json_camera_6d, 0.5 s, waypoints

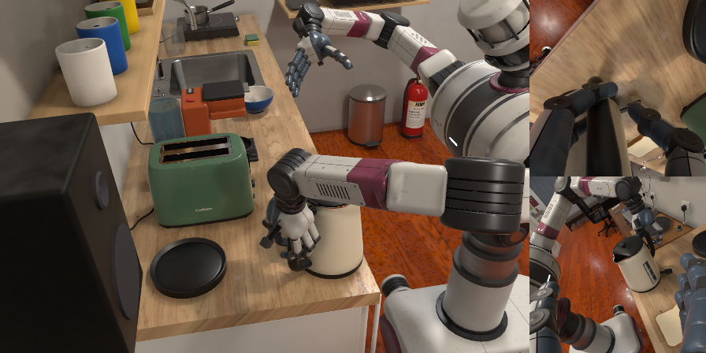R 136 -252 1159, 6 79 -60, -90 31 31, 126, tips 0 -75 145, 23 74 147, 0 74 147, -23 74 147. L 47 145 1004, -1 64 77, -80 -47 38, 42, tips 0 20 144, 23 -9 146, 0 -40 147, -23 -34 146. Camera 802, -7 -82 -57
{"right": {"position": [0.136, -0.252, 1.159], "rotation": [-0.431, -0.526, -0.733, -0.900, 0.305, 0.311], "gripper": 0.126, "thumb": [0.000, -0.075, 0.145], "index": [0.023, 0.074, 0.147], "middle": [0.000, 0.074, 0.147], "ring": [-0.023, 0.074, 0.147]}, "left": {"position": [0.047, 0.145, 1.004], "rotation": [-0.604, 0.605, -0.519, -0.797, -0.470, 0.379], "gripper": 0.042, "thumb": [0.000, 0.020, 0.144], "index": [0.023, -0.009, 0.146], "middle": [0.000, -0.040, 0.147], "ring": [-0.023, -0.034, 0.146]}}

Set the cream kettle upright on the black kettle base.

{"right": {"position": [0.136, -0.253, 1.159], "rotation": [-0.431, -0.526, -0.733, -0.900, 0.305, 0.310], "gripper": 0.126, "thumb": [0.000, -0.075, 0.145], "index": [0.023, 0.074, 0.147], "middle": [0.000, 0.074, 0.147], "ring": [-0.023, 0.074, 0.147]}, "left": {"position": [0.048, 0.144, 1.005], "rotation": [-0.603, 0.607, -0.518, -0.798, -0.470, 0.378], "gripper": 0.004, "thumb": [0.000, -0.017, 0.128], "index": [0.023, -0.013, 0.148], "middle": [0.000, -0.026, 0.147], "ring": [-0.023, -0.002, 0.136]}}
